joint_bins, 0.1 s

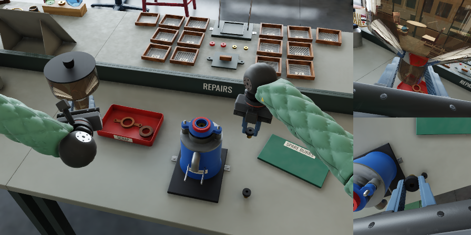R joints 109 49 -102 96 -78 91 -130, 817 -300 237, 0 0 -100, -8 -100 0, 25. L joints 133 36 -121 137 -138 109 -59, 668 179 371, 86 48 -16, 49 -87 0, 47. Torso joints 505. Base. Camera 103 -318 1016, 65 24 -72, 31 -95 -4

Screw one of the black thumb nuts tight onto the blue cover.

129 123 130 127 130 130 121 1 128 128 128 128 128 128 128 87 129 128 128 128
